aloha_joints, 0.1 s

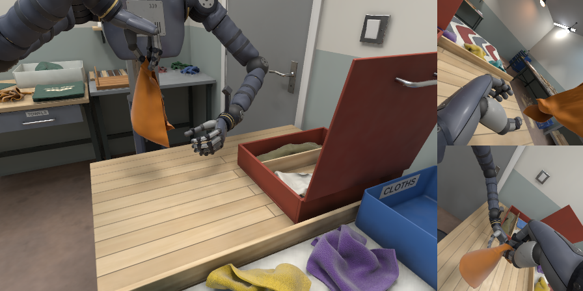R joints 64 37 -46 106 101 -85 -27, 450 -71 1172, -7 10 -99, -4 99 11, 0, tips 15 42 124, 22 51 126, 5 49 127, -13 47 122, -28 49 109. L joints 20 43 -62 96 27 13 98, 473 32 953, 1 -99 -12, -100 -1 0, 48, tips 15 -15 124, 21 -79 126, 4 -78 125, -12 -79 122, -27 -80 109. Torso joints 809. Base. Camera 1165 -195 1304, -81 37 -46, 41 91 1
[0.357, 0.747, -1.078, 1.681, 0.467, 0.235, 1.716, 0.50, 0.015, -0.015, 0.124, 0.021, -0.079, 0.126, 0.004, -0.078, 0.125, -0.012, -0.079, 0.122, -0.027, -0.080, 0.109, 1.113, 0.641, -0.811, 1.855, 1.761, -1.484, -0.479, 0.00, 0.015, 0.042, 0.124, 0.022, 0.051, 0.126, 0.005, 0.049, 0.127, -0.013, 0.047, 0.122, -0.028, 0.049, 0.109, 0.809, 0.000, 0.000, 0.000]

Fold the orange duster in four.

[0.337, 0.669, -1.057, 1.647, 0.439, 0.233, 1.714, 0.51, 0.015, -0.014, 0.124, 0.021, -0.079, 0.125, 0.003, -0.079, 0.125, -0.013, -0.078, 0.122, -0.027, -0.081, 0.109, 1.113, 0.641, -0.811, 1.854, 1.761, -1.485, -0.480, 0.00, 0.020, 0.076, 0.105, 0.018, 0.030, 0.116, 0.005, 0.037, 0.120, -0.013, 0.048, 0.122, -0.028, 0.049, 0.109, 0.809, 0.000, 0.000, 0.000]
